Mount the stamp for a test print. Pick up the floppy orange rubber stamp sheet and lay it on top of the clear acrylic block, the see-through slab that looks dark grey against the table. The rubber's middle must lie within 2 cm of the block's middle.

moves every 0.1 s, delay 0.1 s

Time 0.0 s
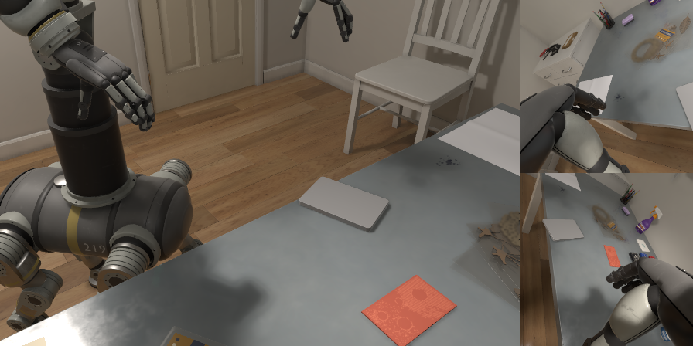C535 R448577394500600500599500485081t513490603i518589604m503590605r489590602l476588586e385468379 L530571468500600500401500515080t513510603i518411604m503411605r489410602l476412586e478559539

hold
Re496503499
Re489508497
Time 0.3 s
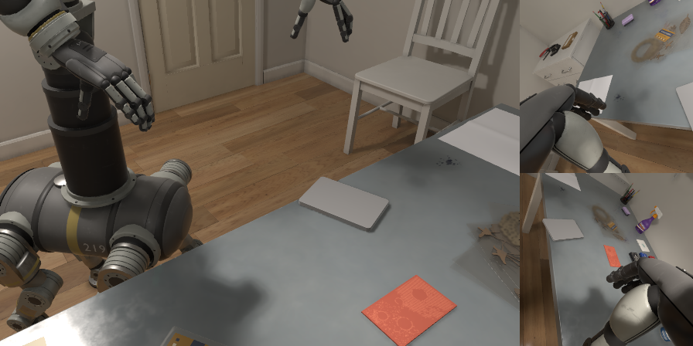C535 R448577394500600500599500484081t513490603i518589604m503590605r489590602l476588586e385468379 L530571468500600500401500516080t513510603i518411604m503411605r489410602l476412586e478559539

Re485511496
Re484512496
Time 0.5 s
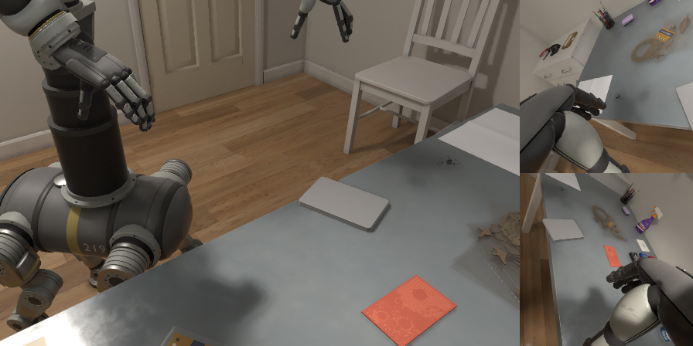C535 R448577394500600500599500484081t513490603i518589604m503590605r489590602l476588586e383470378 L530571468500600500401500515080t513510603i518411604m503411605r489410602l476412586e478559539

Re485512496
Re485513497
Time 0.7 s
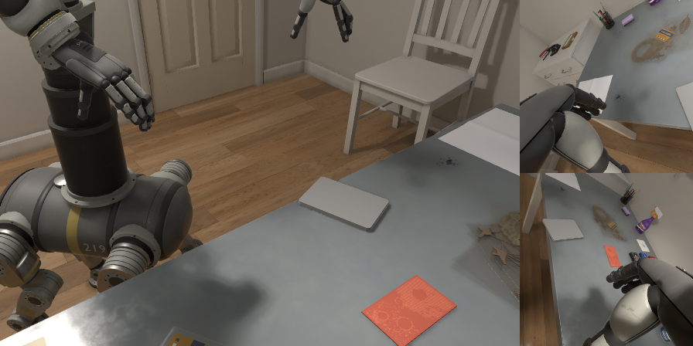C535 R448577394500600500599500485081t513490603i518589604m503590605r489590602l476588586e380472377 L530571468500600500401500515080t513510603i518411604m503411605r489410602l476412586e478559539

Re485513497
Re485514497
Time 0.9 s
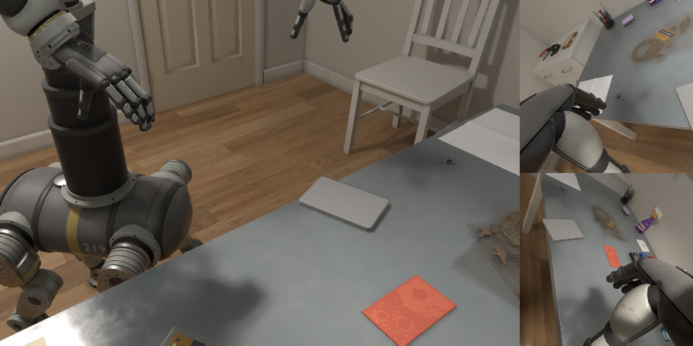C535 R448577394500600500599500485081t513490603i518589604m503590605r489590602l476588586e376475377 L530571468500600500401500515080t513510603i518411604m503411605r489410602l476412586e478559539

Re485514497
Re486515498
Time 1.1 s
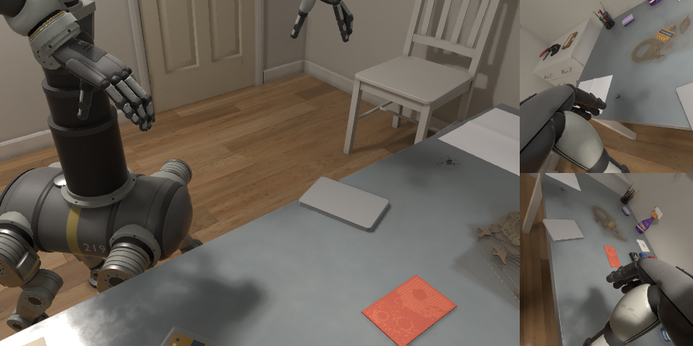C535 R448577394500600500599500485081t513490603i518589604m503590605r489590602l476588586e373478376 L530571468500600500401500515080t513510603i518411604m503411605r489410602l476412586e478559539

Re486516499
R501500500e487516499
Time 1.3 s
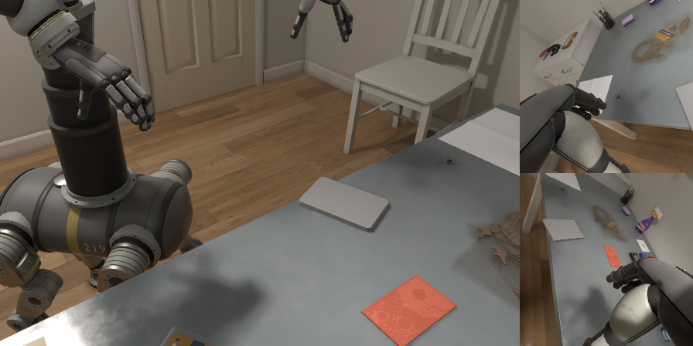C535 R448577394500600500599500485081t513490603i518589604m503590605r489590602l476588586e370481376 L530571468500600500401500515080t513510603i518411604m503411605r489410602l476412586e478559539

R509500498500498500500e498513496
R519500495499495500500
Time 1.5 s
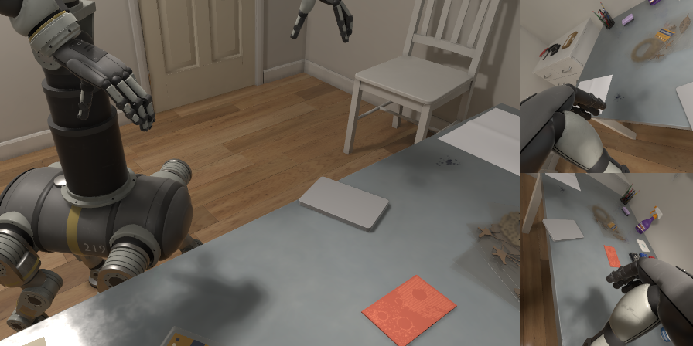C535 R449577394500600500599500485081t513490603i518589604m503590605r489590602l476588586e367485376 L530571468500600500401500515080t513510603i518411604m503411605r489410602l476412586e478560539

R533502490498491499500
R545502487497489499500
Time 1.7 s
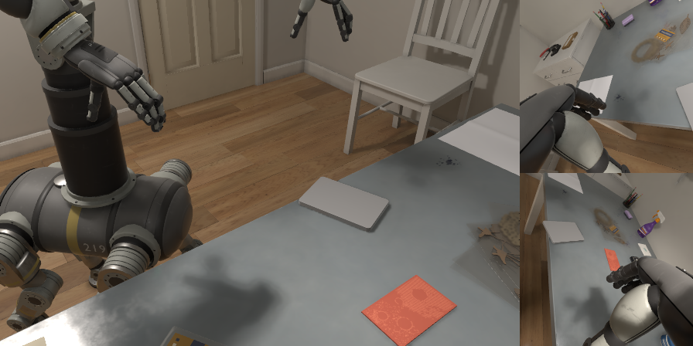C535 R452577393500600499599500488081t513490603i518589604m503590605r489590602l476588586e369487374 L530571468500600500401500515080t513510603i518411604m503411605r489410602l476412586e478559539

R550502486497488499500
R551501486497487498500
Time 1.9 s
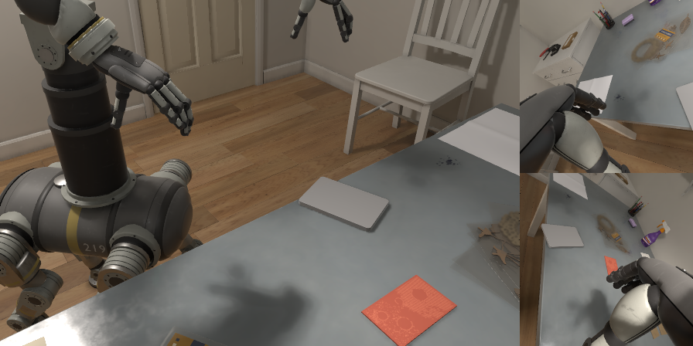C535 R462577390501600497600499497081t513490603i518589604m503590605r489590602l476588586e376490371 L530571468500600500401500515080t513510603i518411604m503411605r489410602l476412586e478559539

R551501485497487498500
R551501485497487498500
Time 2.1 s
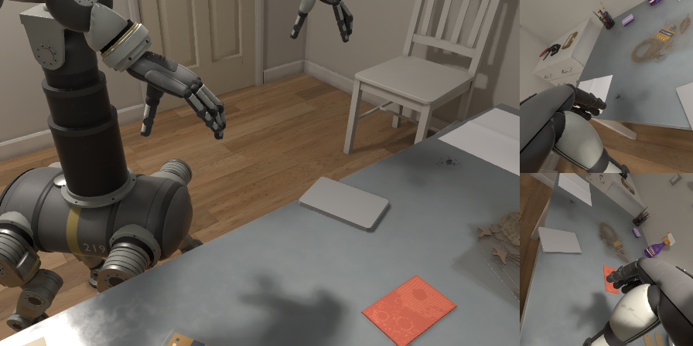C535 R473578386502600495600498506081t513490603i518589604m503590605r489590602l476588586e383497368 L530571468500600500401500515080t513510603i518411604m503411605r489410602l476412586e478559539

R551501485497487498500
R550501485497487498500e532567504
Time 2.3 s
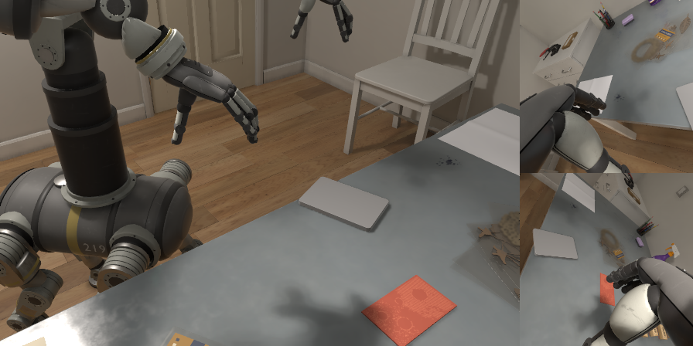C535 R487578382504600494598497518081t513490603i518589604m503590605r489590602l476588586e388509366 L530571468500600500401500515080t513510603i518411604m503411605r489410602l476412586e478559539

R550502486497486499500e540558510
R551501487496486499500
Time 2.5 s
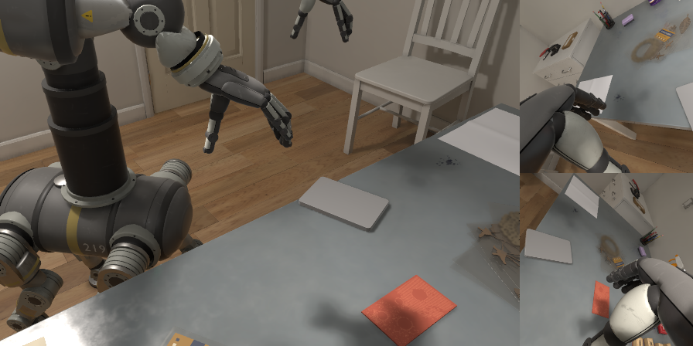C535 R495578379505600493597497525081t513490603i518589604m503590605r489590602l476588586e394524367 L530571468500600500401500515080t513510603i518411604m503411605r489410602l476412586e478560539

R551502487496487498500
R550502486496487498500
